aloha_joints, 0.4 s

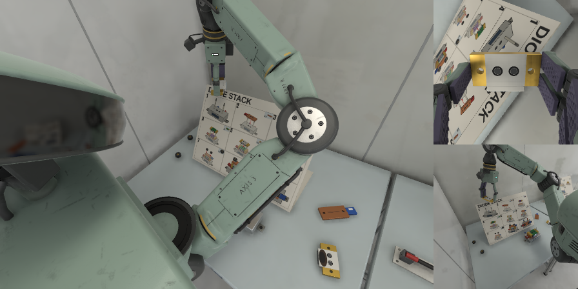R joints 25 122 -59 87 -59 106 -54, 613 251 312, 9 20 -98, 72 66 20, 75. Torso joints 602. Base. Camera 213 -221 612, 45 59 -67, 72 -68 -11
[0.433, 2.123, -1.025, 1.514, -1.025, 1.843, -0.944, 0.63, 0.602, 0.000, 0.000, 0.000]

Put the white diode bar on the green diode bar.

[0.445, 2.087, -0.977, 1.568, -1.030, 1.868, -0.814, 0.56, 0.603, 0.000, 0.000, 0.000]
